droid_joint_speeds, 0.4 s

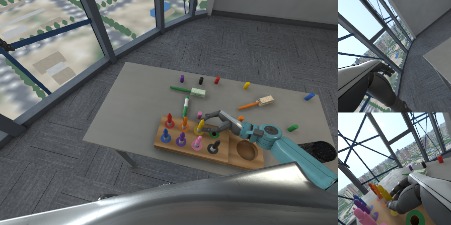R joints -14 38 -9 97 124 -40 -22, 353 -189 79, -3 96 -28, 100 3 -3, 10, tips 15 34 124, 21 59 126, 4 58 124. L joints 44 56 -12 97 60 -76 4, 560 410 308, 14 -3 -99, -98 17 -14, 96, tips 15 12 123, 21 -106 124, 4 -106 125. Torso joints 326. Base. Head -10 60. Camera 128 -12 615, 50 -9 -86, -18 -98 0

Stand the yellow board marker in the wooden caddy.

[0.01, 0.00, -0.02, -0.02, 0.02, 0.00, -0.03, 0.83, -0.002, -0.021, 0.004, 0.001, 0.019, 0.004, 0.000, 0.012, 0.003, 0.00, 0.00, 0.00, 0.00, 0.00, 0.00, 0.00, 0.00, 0.000, 0.000, 0.000, 0.000, 0.000, 0.000, 0.000, 0.000, 0.000, 0.000, 0.000, 0.000, 0.000, 0.00, 0.00]
